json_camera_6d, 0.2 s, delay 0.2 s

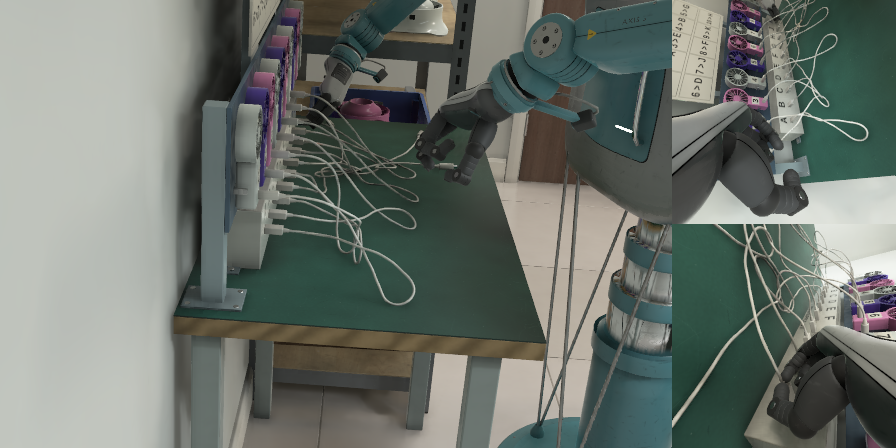R -53 -192 1907, -59 74 33, -3 39 -92, 0, tips 18 37 105, 19 55 107, 6 43 73. L 121 -57 1195, -49 87 10, 48 36 -80, 18, tips 17 -24 106, 17 -70 108, 7 -44 75. Base. Camera 605, 6 -92 -39
{"right": {"position": [-0.053, -0.192, 1.907], "rotation": [0.805, 0.557, 0.203, -0.035, 0.386, -0.922], "gripper": 0.000, "thumb": [0.018, 0.037, 0.105], "index": [0.019, 0.055, 0.107], "middle": [0.006, 0.043, 0.073]}, "left": {"position": [0.121, -0.057, 1.195], "rotation": [0.733, 0.340, 0.590, 0.477, 0.362, -0.801], "gripper": 0.018, "thumb": [0.017, -0.024, 0.106], "index": [0.017, -0.070, 0.108], "middle": [0.007, -0.044, 0.075]}, "base": [0.000, 0.000, 0.000]}

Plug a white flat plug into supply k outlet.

{"right": {"position": [-0.061, -0.193, 1.907], "rotation": [0.805, 0.557, 0.203, -0.035, 0.386, -0.922], "gripper": 0.000, "thumb": [0.018, 0.037, 0.107], "index": [0.019, 0.058, 0.108], "middle": [0.006, 0.044, 0.074]}, "left": {"position": [0.121, -0.057, 1.195], "rotation": [0.733, 0.340, 0.589, 0.477, 0.362, -0.801], "gripper": 0.018, "thumb": [0.017, -0.024, 0.106], "index": [0.017, -0.070, 0.108], "middle": [0.007, -0.044, 0.075]}, "base": [0.000, 0.000, 0.000]}
